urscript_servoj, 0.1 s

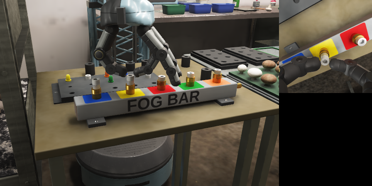R joints 27 53 23 84 -23 46 -62, 826 -161 96, 4 3 -100, 43 90 5, 14, tips 0 -21 158, 30 105 172, 0 17 161, -30 104 172. Torso joints 602. Camera 1384 -299 293, -89 25 -39, 27 96 0
servoj([0.4786, 0.9279, 0.4062, 1.4581, -0.3929, 0.8030, -1.0830])
rq_move(231)
set_thumb([0.000, -0.021, 0.158])
set_index([0.030, 0.105, 0.172])
set_middle([0.000, 0.017, 0.161])
set_ring([-0.030, 0.104, 0.172])
set_torso([0.602])

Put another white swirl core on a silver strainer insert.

rq_move(223)
set_thumb([0.000, -0.023, 0.158])
set_index([0.030, 0.119, 0.162])
set_middle([0.000, 0.020, 0.160])
set_ring([-0.030, 0.119, 0.162])
